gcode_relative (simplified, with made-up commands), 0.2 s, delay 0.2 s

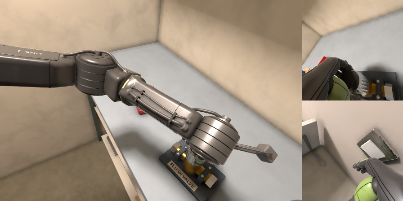R 590 -228 1211, 90 42 -7, 43 -87 25, 96, tips 15 -12 123, 21 106 124, 4 106 125, -13 107 122, -28 104 102. L 552 -23 924, -1 0 -100, -66 -75 1, 53, tips 16 -14 124, 21 -83 125, 3 -81 126, -12 -73 122, -27 -76 110. Camera 290 -188 1359, 37 64 -67, 89 -46 6

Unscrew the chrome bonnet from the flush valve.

T1 G91 G1 X0.0 Y0.1 Z0.0
T2 G91 G1 X0.0 Y0.1 Z0.0 A-0.5 B0.1 C-21.4 S71.4
T2 M100 (thumb) 0.7 1.1 0.1
T2 M100 (index) 0.0 0.2 0.1
T2 M100 (middle) 0.2 -2.2 0.1
T2 M100 (ring) 0.0 -4.7 0.0
T2 M100 (little) 0.0 -4.1 0.0
